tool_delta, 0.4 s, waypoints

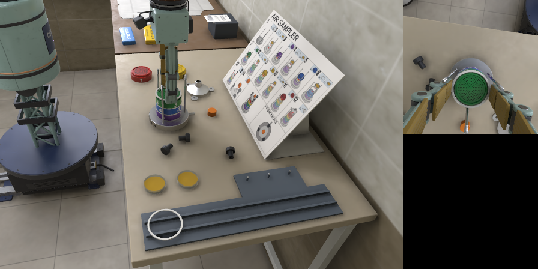R -63 513 778, 0 100 0, -24 0 97, 77. Base. Camera 632, 4 66 75, 100 -7 0

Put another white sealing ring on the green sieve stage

R500500505500500500496 B500500500
